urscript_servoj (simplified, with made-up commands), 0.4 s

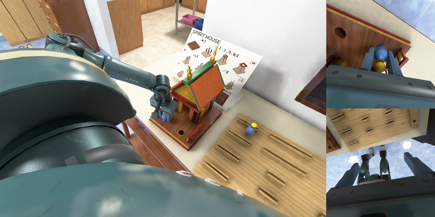R joints 126 44 -98 110 -60 97 -114, 382 -166 455, 0 0 -100, 0 -100 0, 110. L joints 53 73 -87 104 -116 57 -127, 387 393 59, 13 3 -99, -26 97 0, 31. Torso joints 464. Base. Head 49 49. Camera 81 59 629, 44 50 -75, 75 -66 0
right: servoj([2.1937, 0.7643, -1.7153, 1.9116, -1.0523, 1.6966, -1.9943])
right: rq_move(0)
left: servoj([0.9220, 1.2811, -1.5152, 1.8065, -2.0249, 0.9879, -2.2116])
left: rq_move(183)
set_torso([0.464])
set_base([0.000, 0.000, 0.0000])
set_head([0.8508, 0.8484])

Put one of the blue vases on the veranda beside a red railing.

left: servoj([0.9049, 1.2629, -1.5220, 1.7817, -2.0394, 0.9660, -2.2067])
left: rq_move(255)
set_base([0.000, 0.000, -0.0001])
